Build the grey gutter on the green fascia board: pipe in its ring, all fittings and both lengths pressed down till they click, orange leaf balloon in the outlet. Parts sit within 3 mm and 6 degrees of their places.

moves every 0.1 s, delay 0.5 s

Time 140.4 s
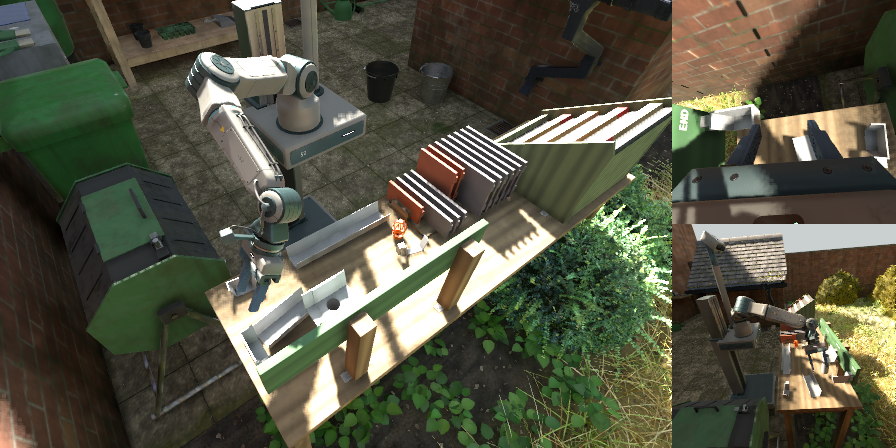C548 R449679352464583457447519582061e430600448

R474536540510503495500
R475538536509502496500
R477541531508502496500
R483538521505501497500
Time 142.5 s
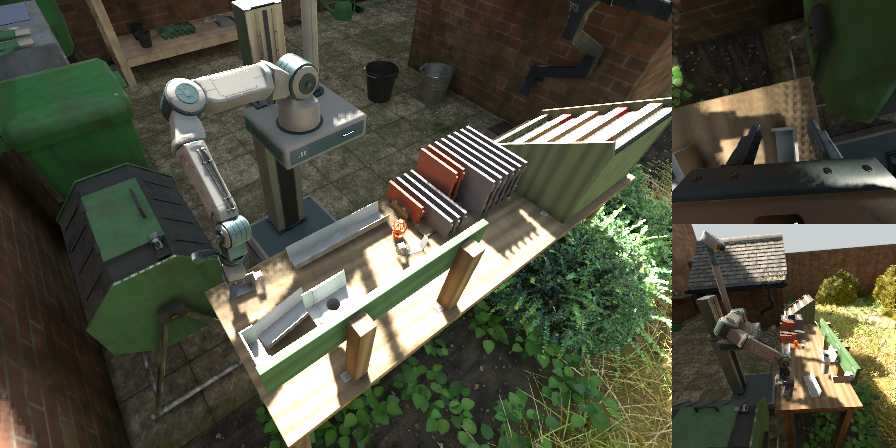C548 R422731390477597489455499589061e404622460

R500500500500500500460
R500500500500500500460
R500500500500500500490
R500498500500500500490
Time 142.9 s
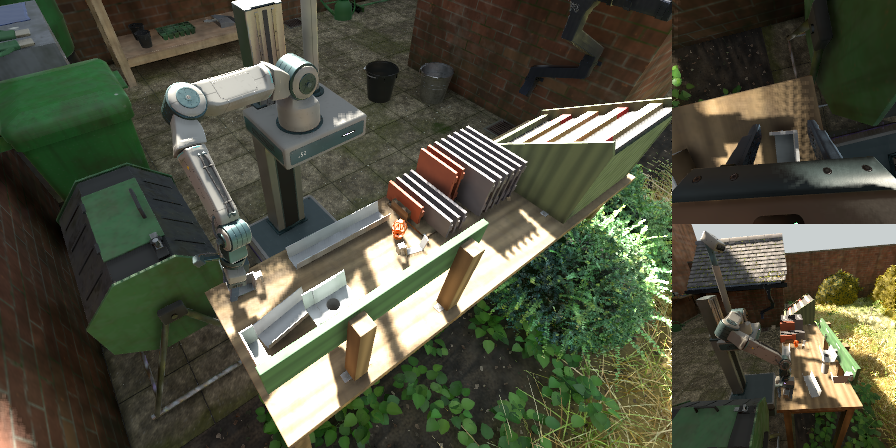C548 R422733390477597489455499589061e404624459

R500491500500500500490
R500481501
R501468501
R505459502500501500500
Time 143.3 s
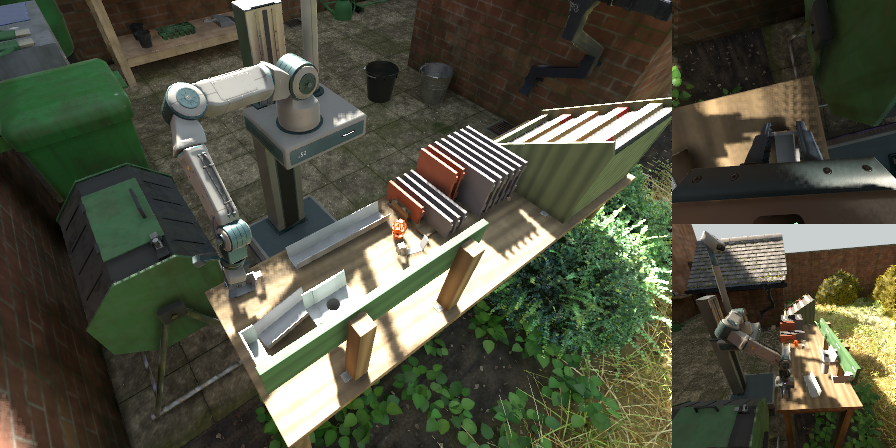C548 R422734390477597489455499589031e404624459

R519457505500504500500
R533461510500507500500
R545470514500510500500
R551477515500511500500
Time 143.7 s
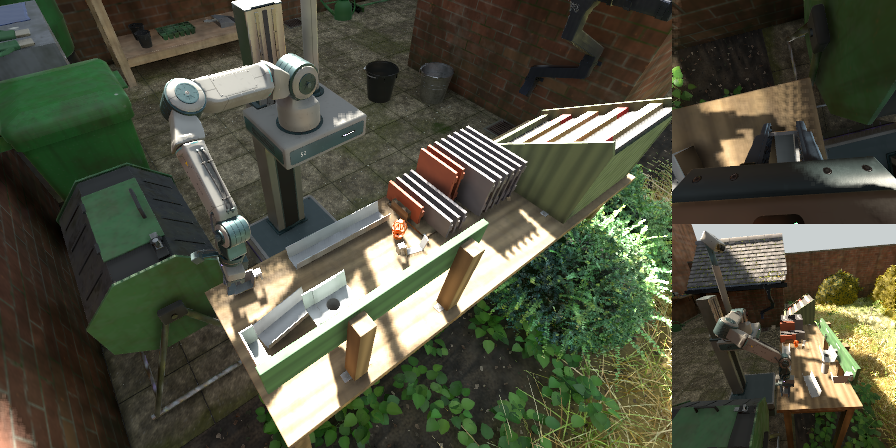C548 R422729390477597489455499589031e403621460

R554483516501513500500
R555484516501514500500
R555485517500515500500
R554485517500516500500
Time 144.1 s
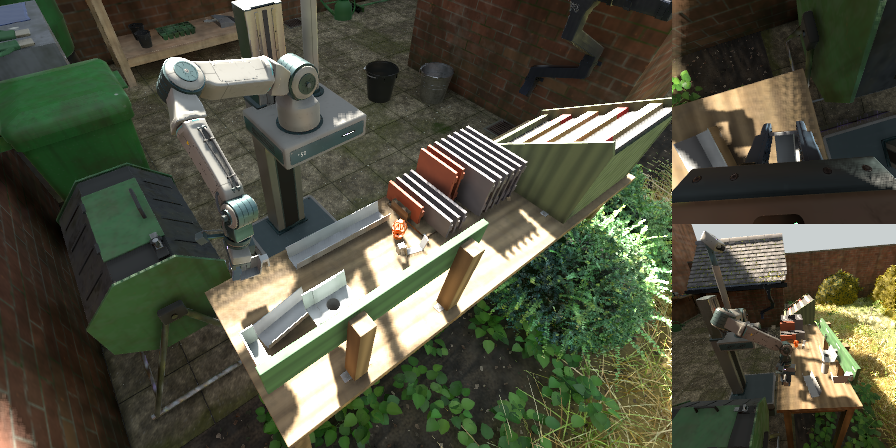C548 R431712392476597490461500592031e405610462

R554485517500518499500
R554485517500519499500
R554484517500519500500
R555485517501519500500
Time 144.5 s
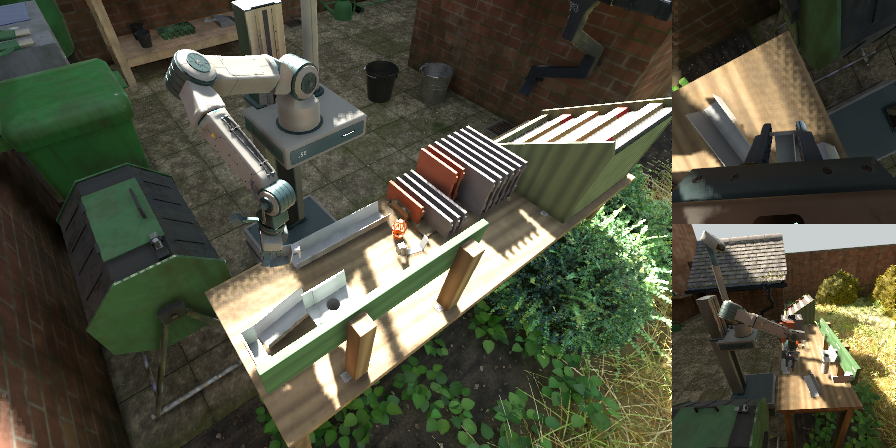C548 R453705399474597495479500598031e415603457

R555485517500519500500
R555485517500519500500
R554484517500519500500
R555484517500520499500
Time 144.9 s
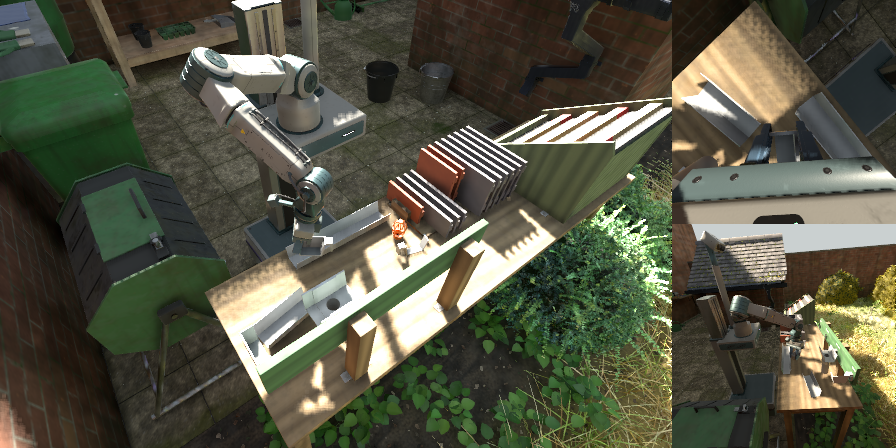C548 R476698405474597501505500600031e427599451

R555485517500519499500
R555485517500518499500
R555485517500518500500
R554484517500517500500
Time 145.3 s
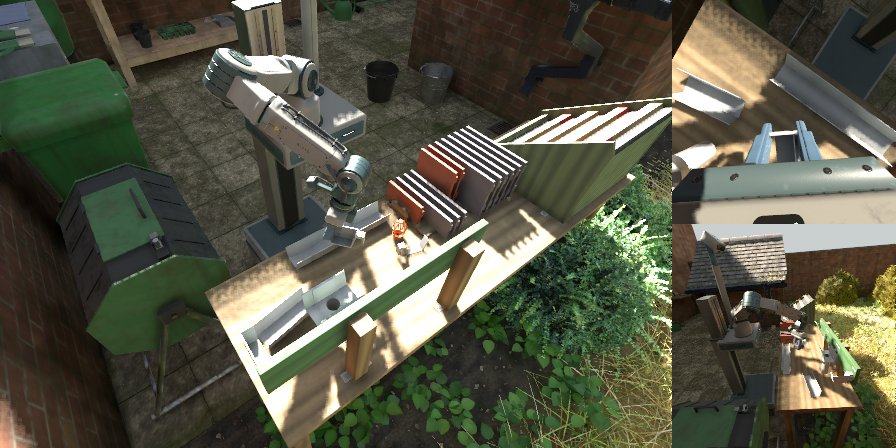C548 R498692412475596508531500595031e442597445

R555485516500516500500
R555485516500515499500
R555485516500514499500
R554485516500512499500
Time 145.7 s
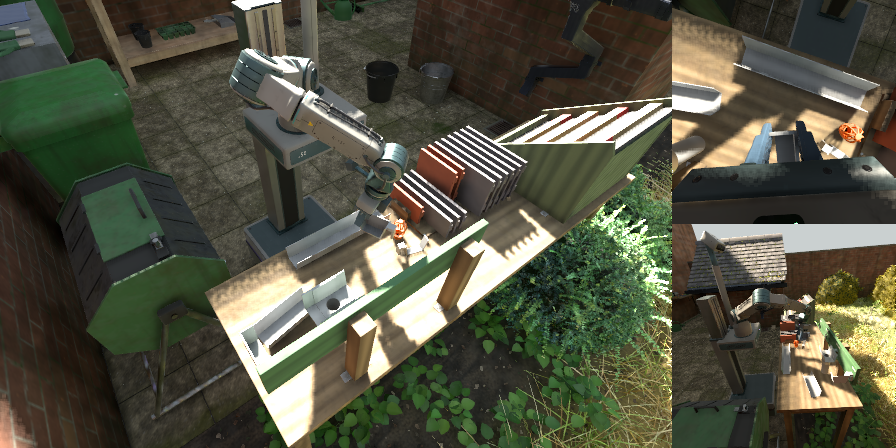C548 R521686419478596514555500583031e457595442

R555487512500510500500
R553491506500508500500
R544497496500505500500
R531503487500503499500
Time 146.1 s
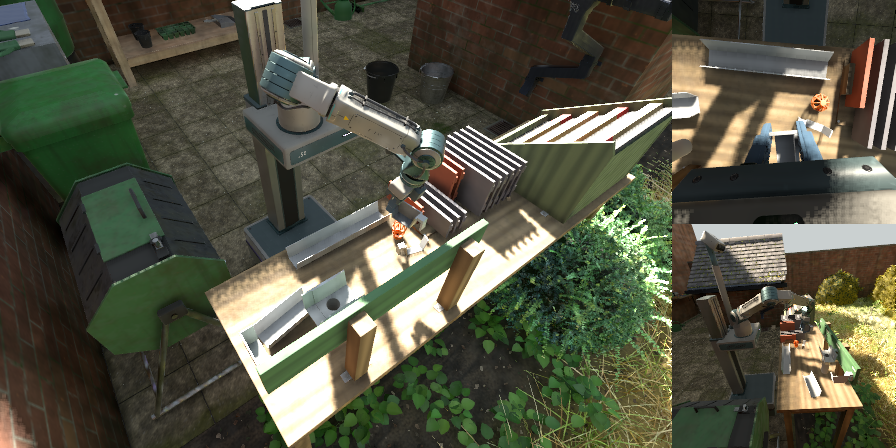C548 R544679425481596519573501569031e473595441

R519507484
R512507486
R506504492
R502501497
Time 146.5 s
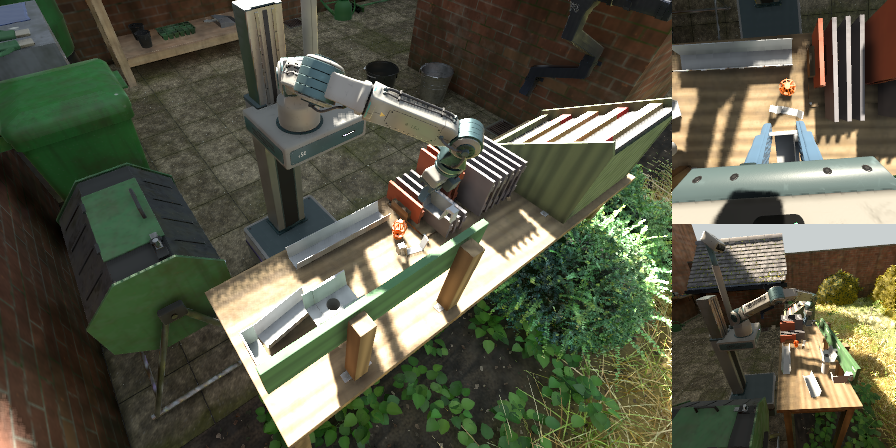C548 R566675429484596522581501558031e491598443

hold
hold
R502500497
R503501494
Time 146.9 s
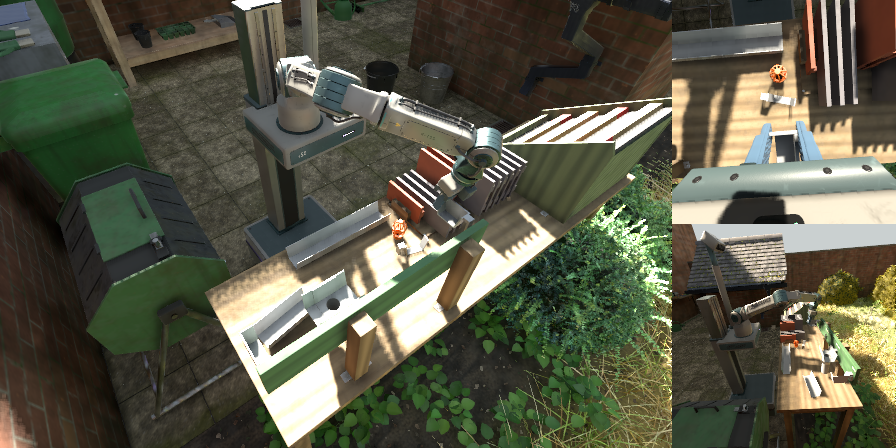C548 R573677423485596522582500557031e501604443

R503503494499500500500
R502505496
R501507498
R500509499
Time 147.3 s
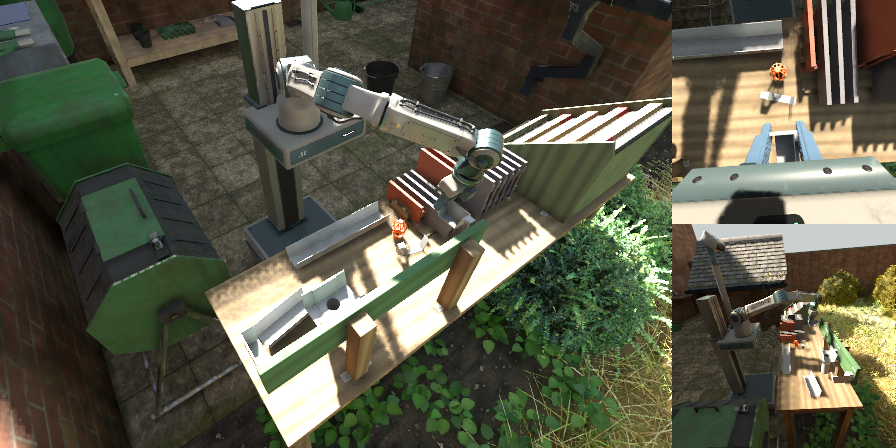C548 R573677422485596522582500557031e502605443

R500512500
R500514500
R500515500
R500515500
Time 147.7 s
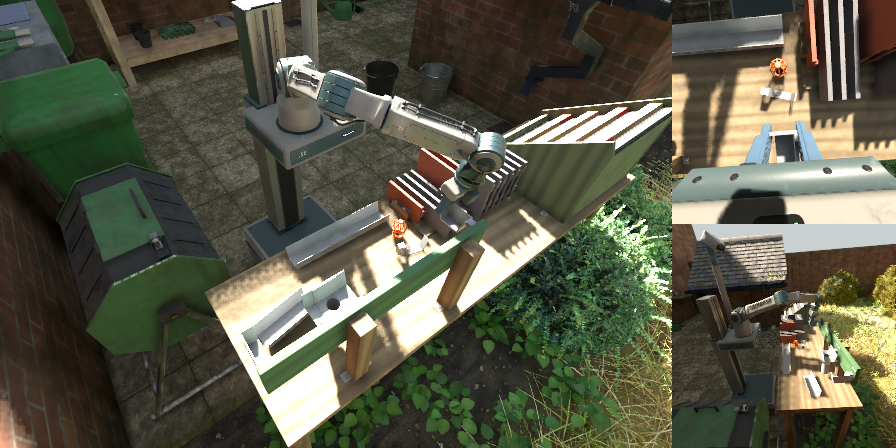C548 R575679420485597521582501557031e504607443

R500515500
R500513500
R500517500
R500520500
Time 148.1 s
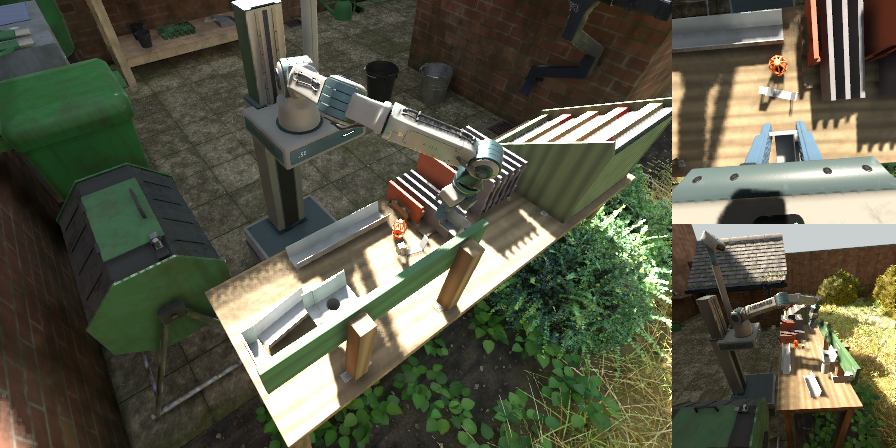C548 R575684420485597521582501557031e504609442

R500521500
R500520499
R500514499
R500508499
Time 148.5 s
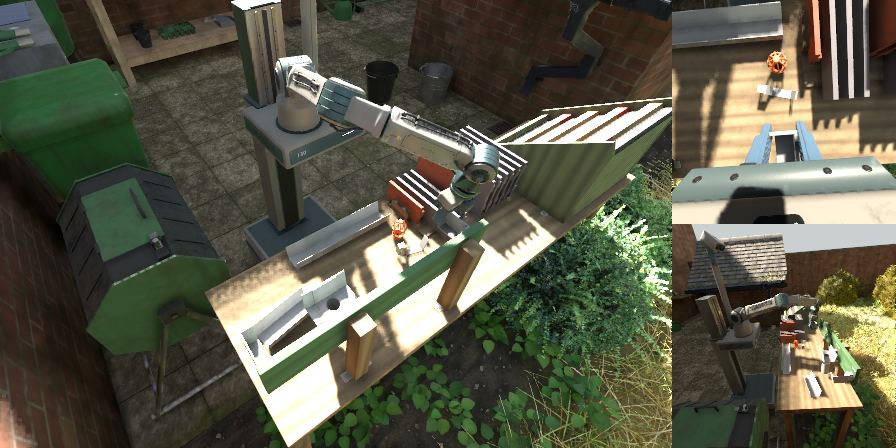C548 R575687420486597520582501557031e504611442

R500502500
R500498500
R500497500
hold
hold
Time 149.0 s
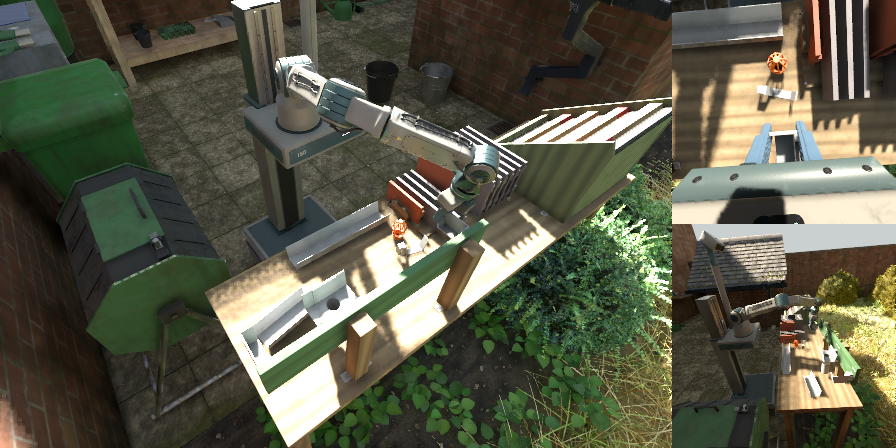C548 R575687420486597520582500557031e504611441

R500497500500500500521
hold
hold
hold
R500497499
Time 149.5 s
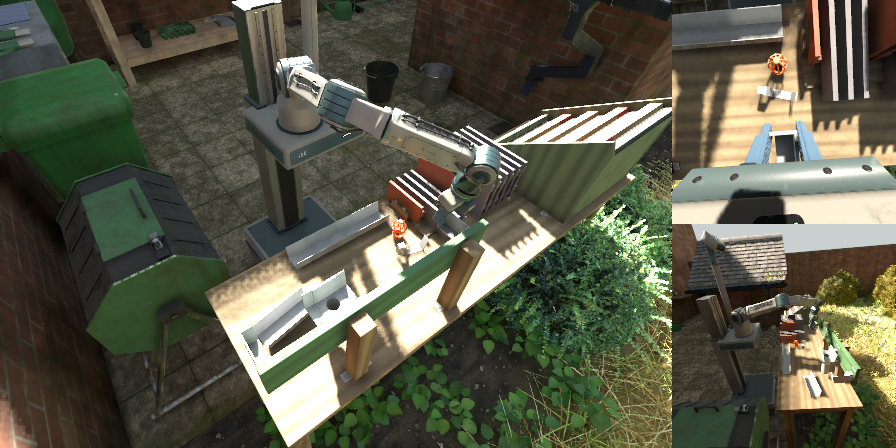C548 R575687420485597521582500557031e504611441

R501488499
R502477498
R502467497500502501500
R492469499501508501500
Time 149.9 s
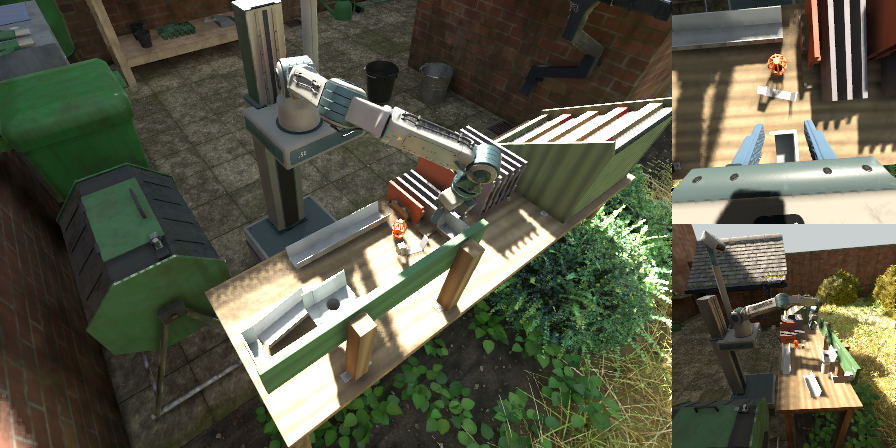C548 R575686420485597521582500557052e504611442

R475482502502519501500
R461499504504528502500
R461510505505532501500e454485492
R467516507505532501500
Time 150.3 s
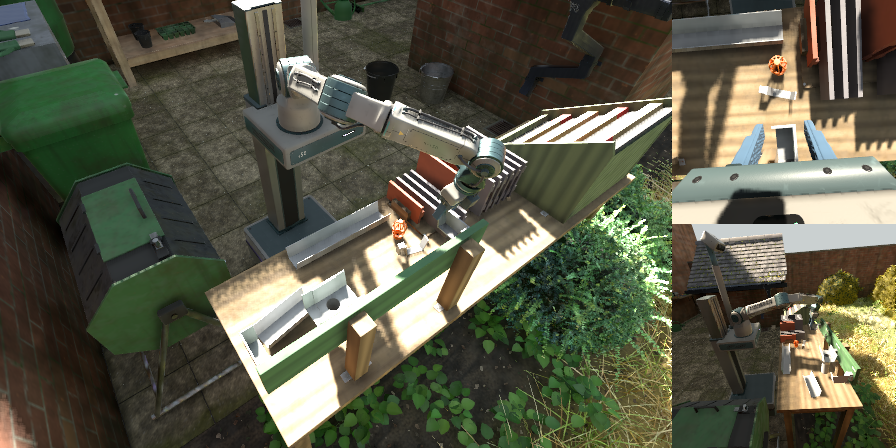C548 R575680420485597521582500557052e504609442

R471517507505532501500
R474518506505532500500
R478521504505533499500
R483524505505533499500
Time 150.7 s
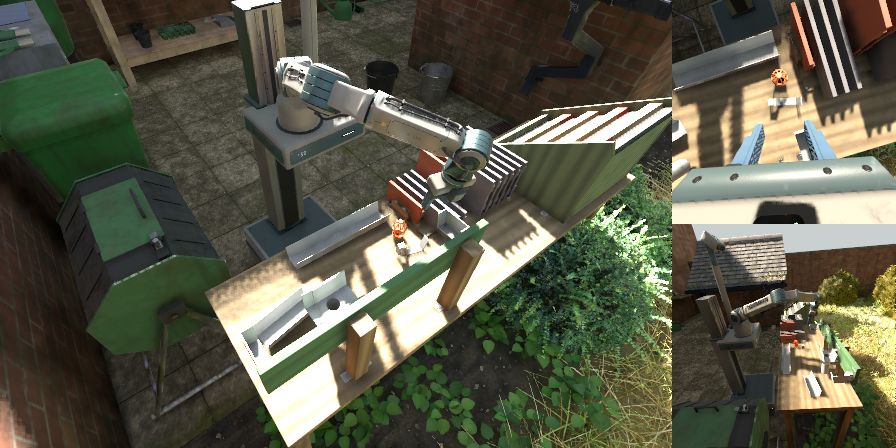C548 R565674421490595528595501531052e495602441

R486526504505532498500
R490528503504532498500
R493531502504532497500
R497534502503533497500
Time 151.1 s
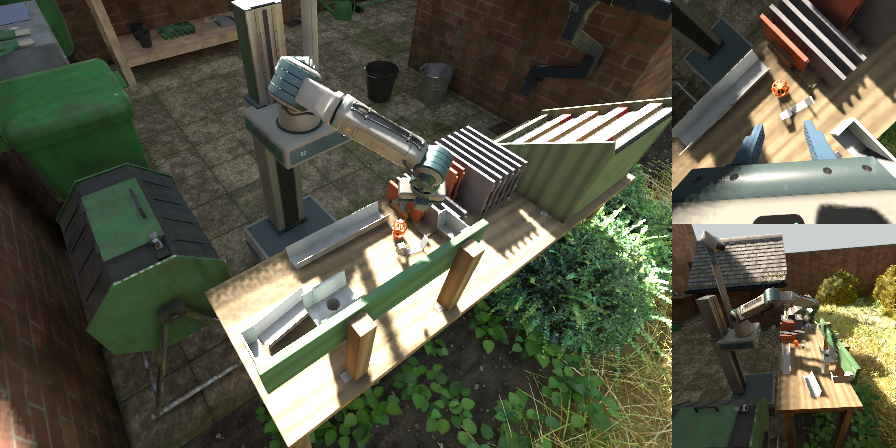C548 R553681423505593536599500485052e478598440

R500537501503533496500
R504539500503531496500
R506543500502529496500
R507540500501522497500
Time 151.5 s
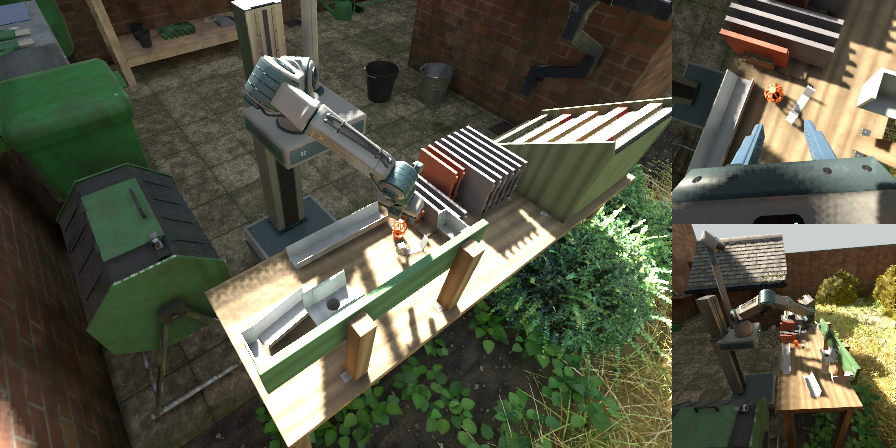C548 R548693425524591535582501442052e465598440

R505531501500512498500
R503519500500505499500
hold
hold
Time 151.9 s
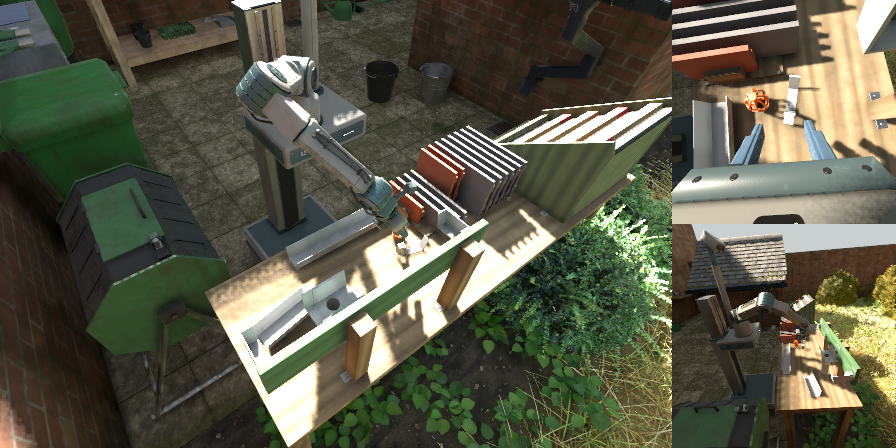C548 R549708425542588524548501412052e460601439

hold
hold
R505509502
R510518503
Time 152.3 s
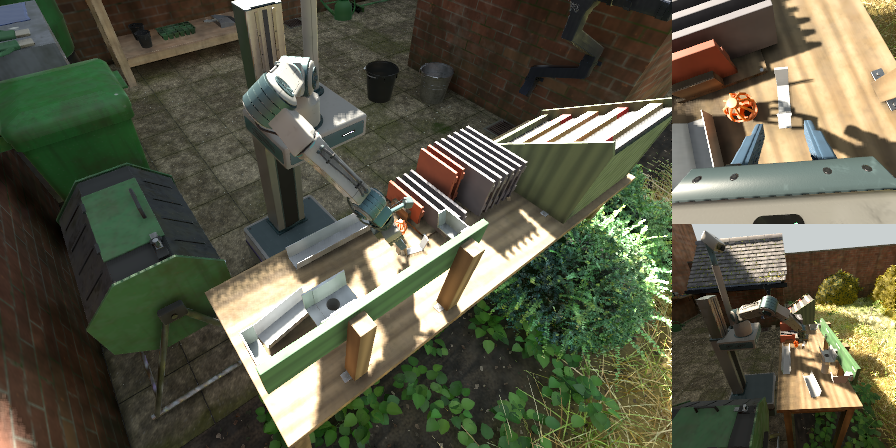C548 R550720425547586517533501406052e463606437

R513524504
R513524504
R511520504
R508515503
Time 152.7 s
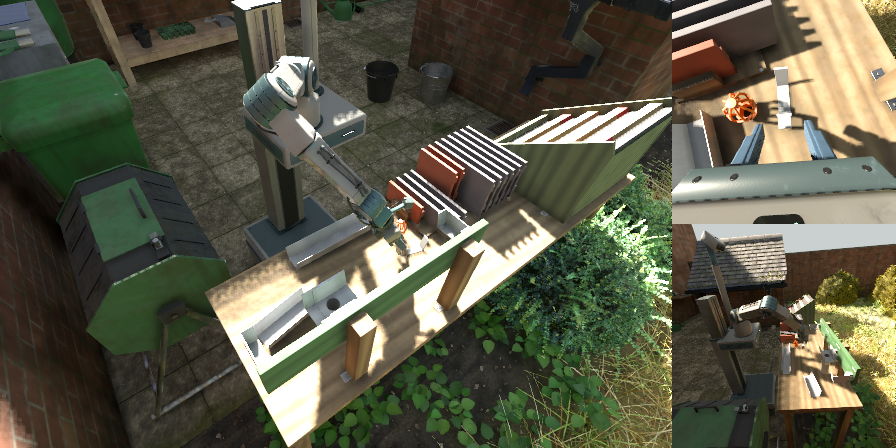C548 R550720425547587517533501406052e464607436

R504507501
hold
R500500500
R500500500
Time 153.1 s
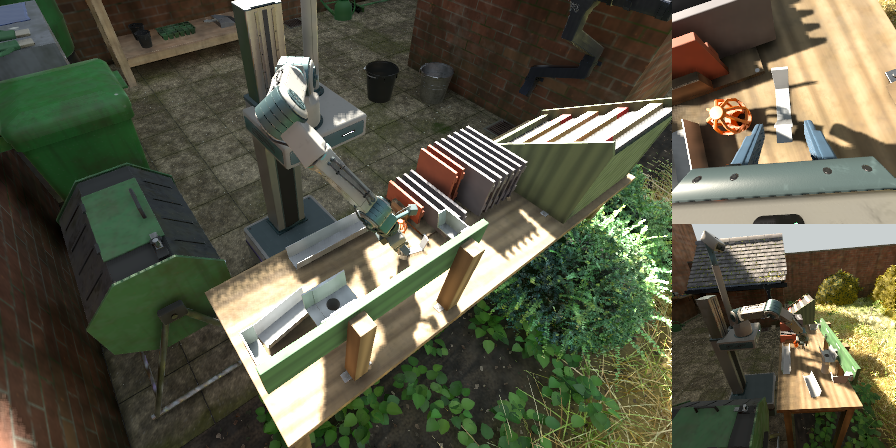C548 R556729427547587517533501406052e469613434

R500500500499500500460
R500500500499500500460
R500500500500500500469
hold
R499499500
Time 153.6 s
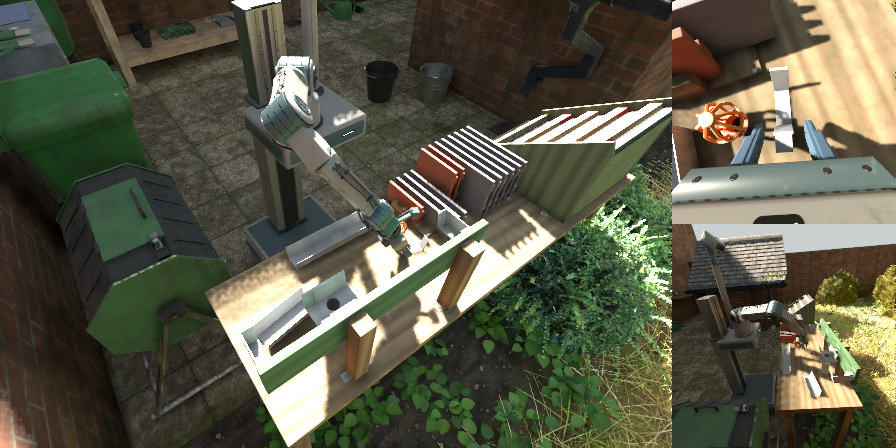C548 R557732428547587517533501406052e472616434

R499492500
R498484499
R491478495500502500500
R481477490500504500500
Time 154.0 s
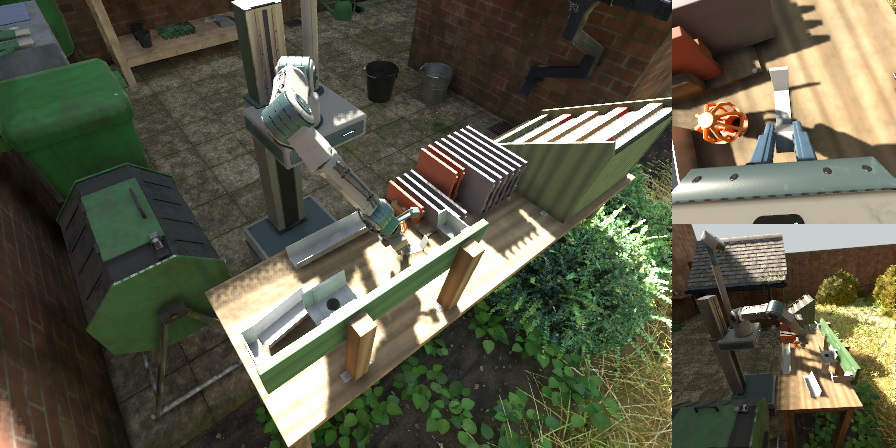C548 R557732428547587516533500406023e473615434

R468482483500509500500
R459489478501512500500
R456496475501514500500
R459501477500512500500
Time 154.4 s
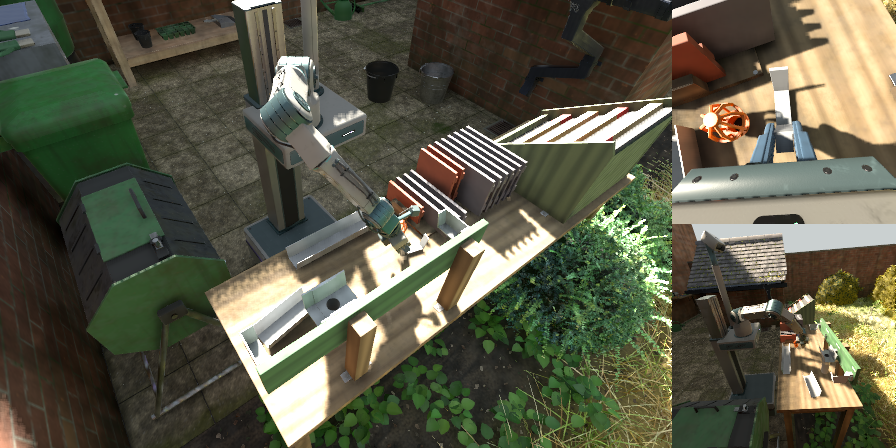C548 R557729427547587517533500406023e472613434

R468508482500509500500
R479512488500505500500
R489515494
R496515498
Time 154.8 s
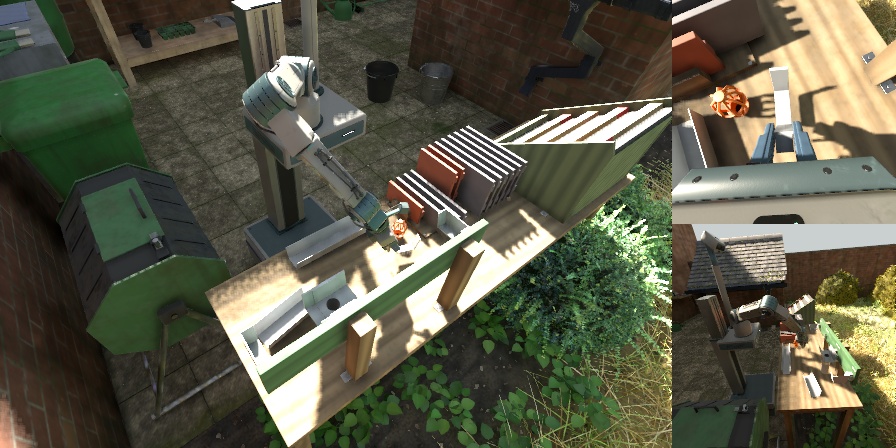C548 R545722421549587511522500402023e461606437

R499510499
R500504500
hold
hold
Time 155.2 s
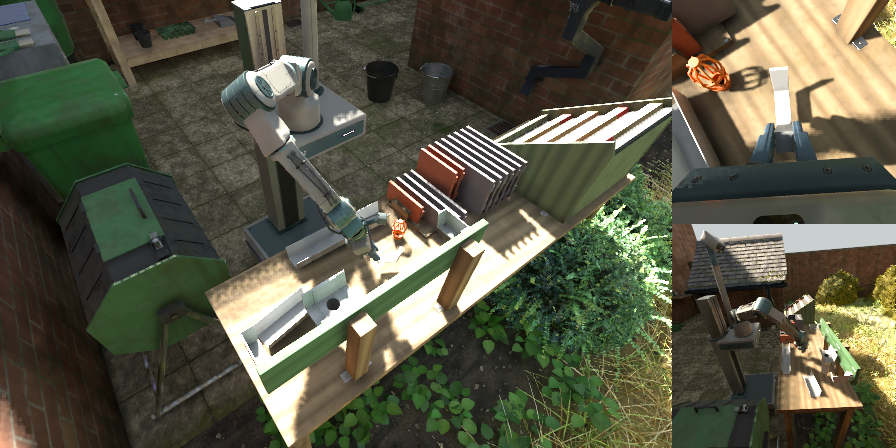C548 R532724414550587505509501400023e451607438

hold
hold
R500503500
R500507500
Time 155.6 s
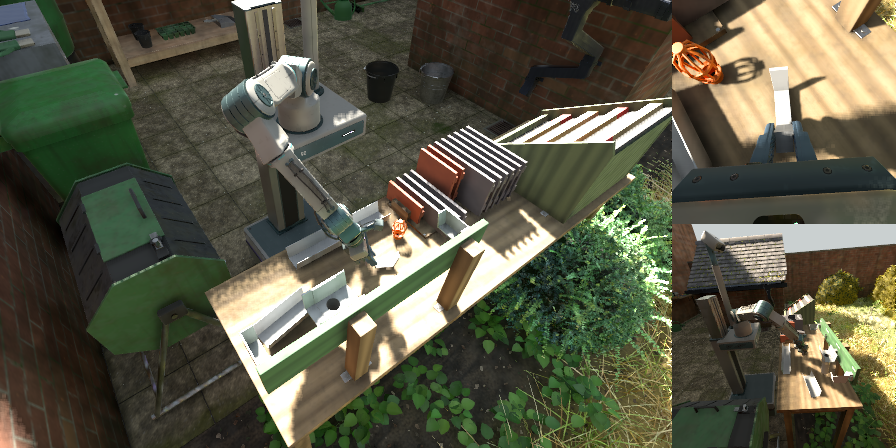C548 R530728413550587505509501400023e451610437

R500510500500501501500
R500509500499501501500
hold
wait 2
R500500500
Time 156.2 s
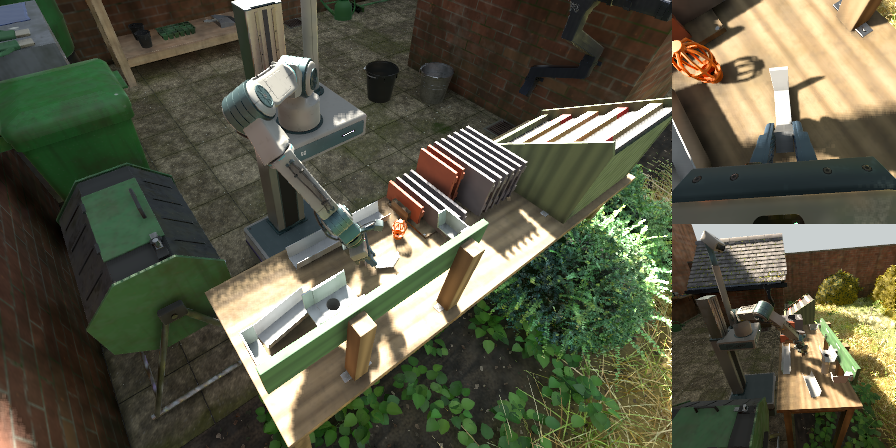C548 R530730413550587505509501400023e451611437

R500500500500500500520
hold
hold
hold
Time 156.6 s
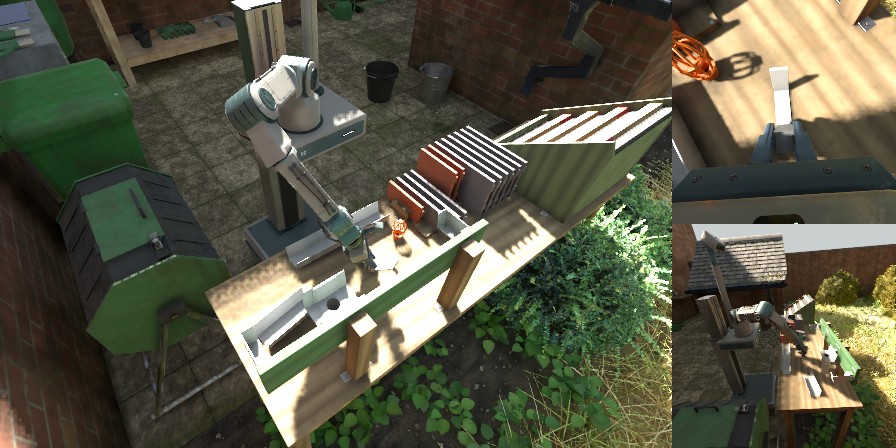C548 R530732413549587504508500400023e452612436

R499499500
R496493500
R491485499
R485474499500498501500e481482510
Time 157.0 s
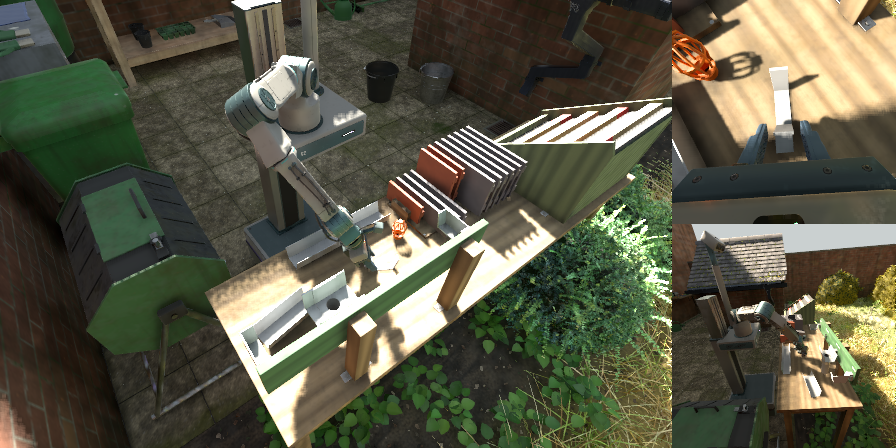C548 R530732413549587504508500400043e452612436

R480466499501495503500e480477513
R478463501501486508500
R481464505501477513500
R494474512500472516500e518480504
R508484517499471517500e525494497
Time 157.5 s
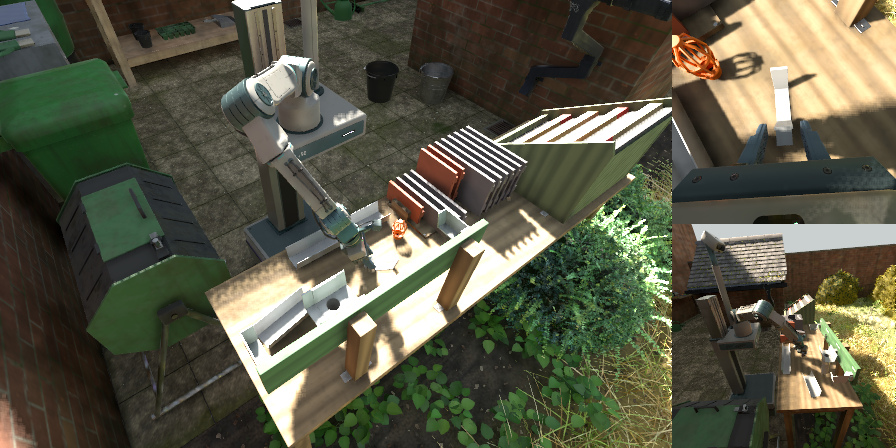C548 R528728413549587504508500400043e451610437

R516494519497470517500e530503493
R517497517495470517500e533506492
R517499515493471516500e535506493
R517499513491471515500e535505495
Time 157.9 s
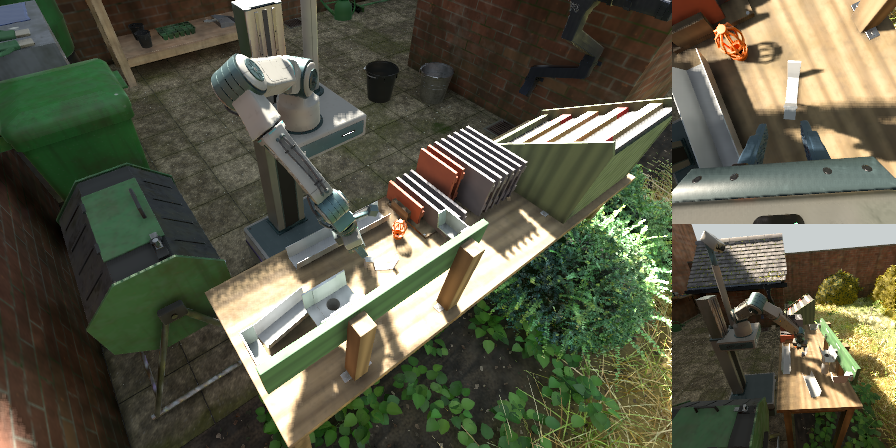C548 R520713414535592514530503405043e447599443

R518500513490471513500e537503498
R519500512489471512500e534505498
R521500510488471511500e536504500
R522502508486471510500e534507500
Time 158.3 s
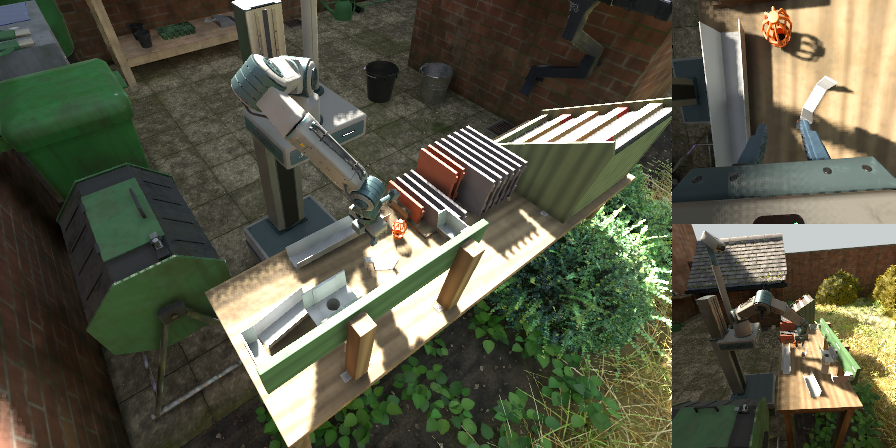C548 R526710422505598518565511425043e458598441

R526504505485471509500e535509501
R528507500485472507500e532516499
R528513489485473505500e529518499
R525518480486475503500
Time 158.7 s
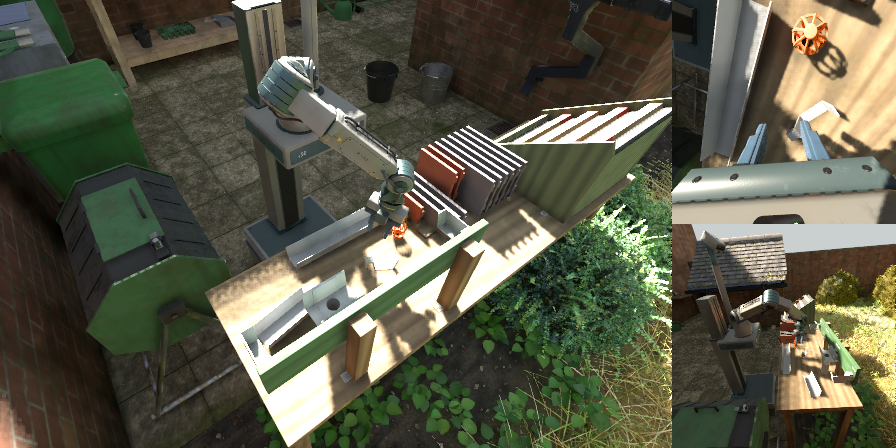C548 R533710426482598501588516455043e472600439

R518518477490482502500
R511514480494491501500
R504508488498497500500
hold
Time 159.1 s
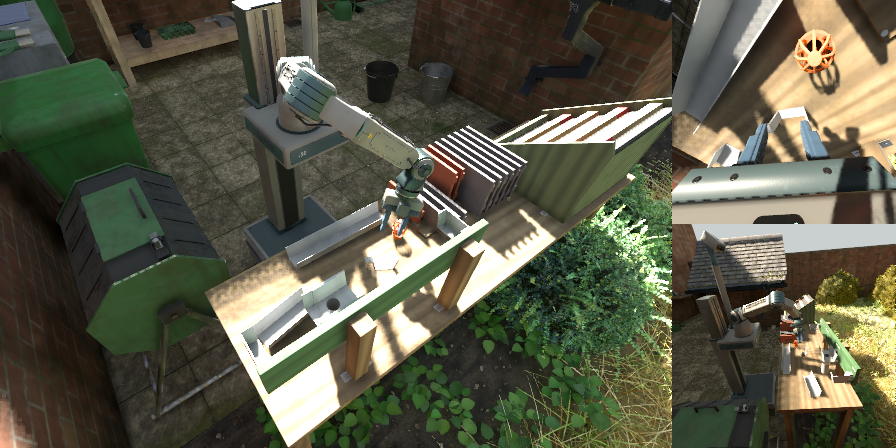C548 R544713427476593472597522490043e486604439

hold
hold
R498510497500500499489
R496519493
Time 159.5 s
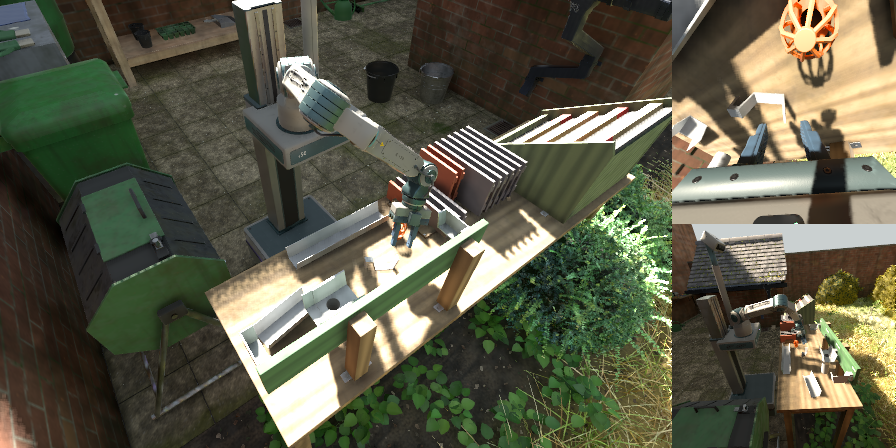C548 R551719419481588456597525508043e494610438

R494526490
R494525490
R495521492
R496515494
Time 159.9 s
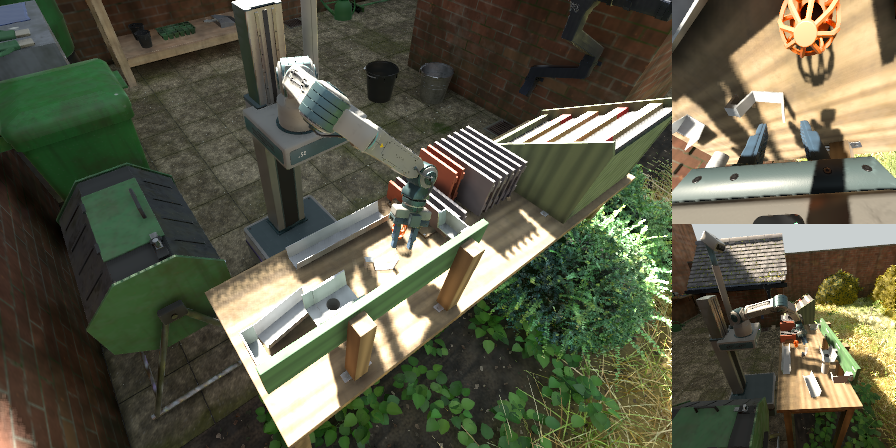C548 R551720418482588456597524508041e494611438

R498508496
hold
hold
hold
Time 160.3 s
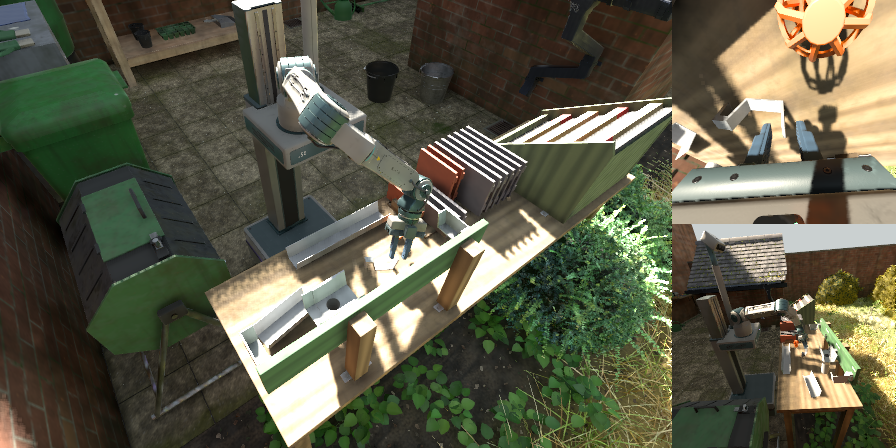C548 R548730415482588456597524508032e494618436

R500500500500500500469
hold
hold
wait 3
R499495501
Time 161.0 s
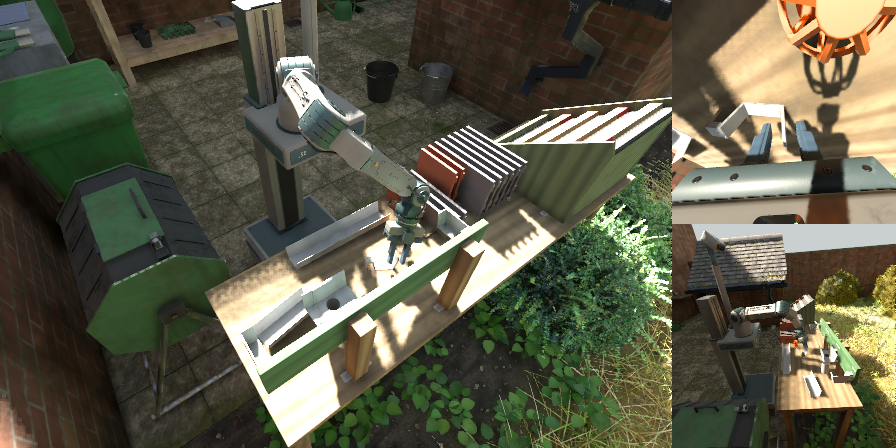C548 R548733413482588456597524508032e493621436

R497488504
R495478507e495479503
R493468510
R492461511500493500500e479471503
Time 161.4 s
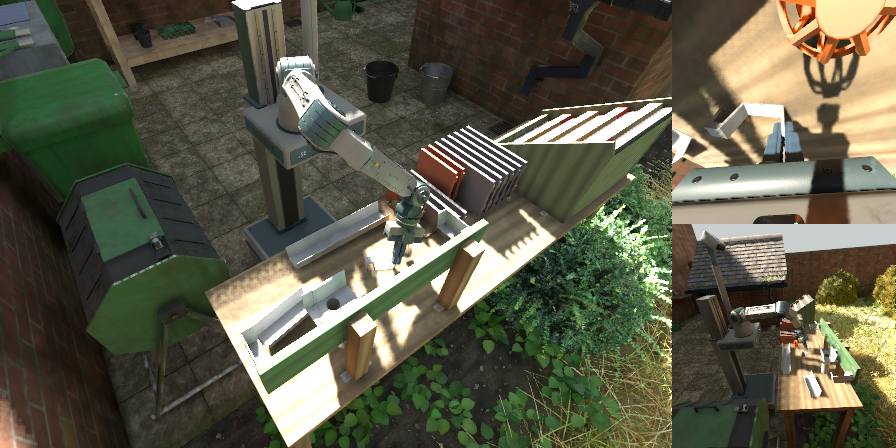C548 R548733413482588456597524508003e493621436

R492459510500481500500e465471502
R492461506500471500500e459469504
R494465502500467500500e461467508
R495470499500467500500e463468511
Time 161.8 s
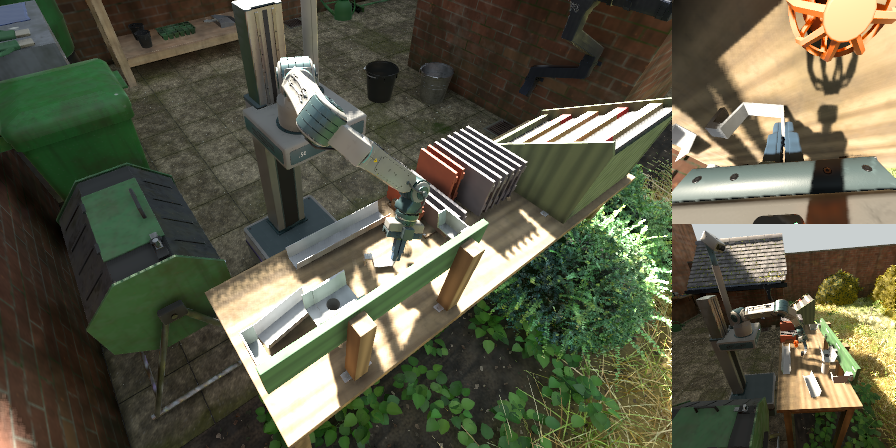C548 R547728415482588456597524508003e492617436

R495474498500467500500e464471513
R494476496500467500500e465474514
R494477495500467500500e466476515
R494478494500468500500e470477516
